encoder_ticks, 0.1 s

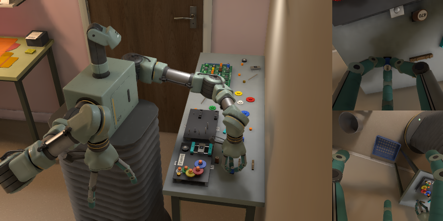R joints 171 77 -132 114 -134 164 54, 285 -444 321, 0 0 -100, 0 100 0, 142, tips 0 -82 147, 71 41 147, -71 41 147. L joints 81 10 -79 73 -141 118 138, 561 17 51, 0 0 -100, -44 90 0, 12, tips 0 13 146, 12 -7 146, -13 -8 146. Torso joints 342. Base. Camera 788 -1107 1164, -33 74 -59, 92 38 -4
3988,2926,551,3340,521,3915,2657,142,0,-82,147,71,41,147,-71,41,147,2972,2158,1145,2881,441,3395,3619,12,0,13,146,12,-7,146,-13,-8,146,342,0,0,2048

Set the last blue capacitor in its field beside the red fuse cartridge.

3988,2926,551,3341,521,3915,2657,142,0,-82,147,71,41,147,-71,41,147,2983,2185,1142,2916,453,3404,3598,0,0,9,144,6,-3,143,-6,-3,142,342,0,0,2048
